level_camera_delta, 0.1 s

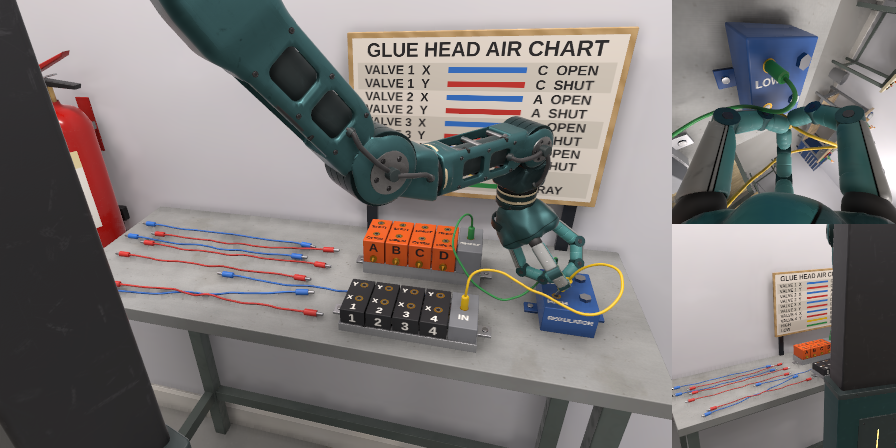R 342 458 596, 51 77 -38, 55 -64 -54, 5, tips 0 -3 132, 12 7 137, -14 8 139. Base. Camera 534, -3 48 87, 100 5 0

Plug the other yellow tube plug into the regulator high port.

R501504500500500500495t500500500i487493491m515491489 B500500500
